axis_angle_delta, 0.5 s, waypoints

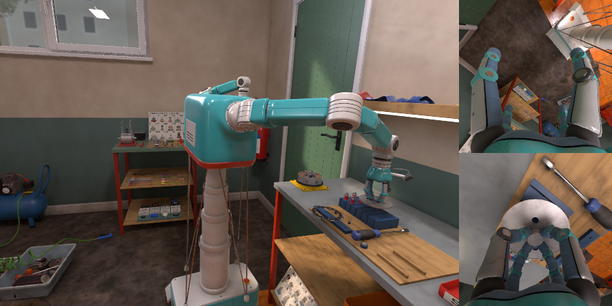R 481 -494 102, 0 0 -100, -95 30 0, 19, tips 0 -19 123, 18 0 123, 0 13 122, -14 0 122. L 299 363 330, 0 0 -100, 0 -100 0, 126, tips 0 73 123, 73 0 123, 0 -73 123, -73 0 123. Base. Camera -366 -1096 482, 36 90 -24, 93 -36 3

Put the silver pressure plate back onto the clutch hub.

right position: 0.5 10.0 1.3; rotation: -0.04 0.02 1.00 2.6; gripper: 0.4; thumb: 0.0 2.5 -1.6; index: -3.3 -0.1 -2.3; middle: 0.1 -2.8 -2.0; ring: 2.8 -0.1 -2.0
left position: 0.0 0.0 0.0
base: 0.0 0.0 0.0
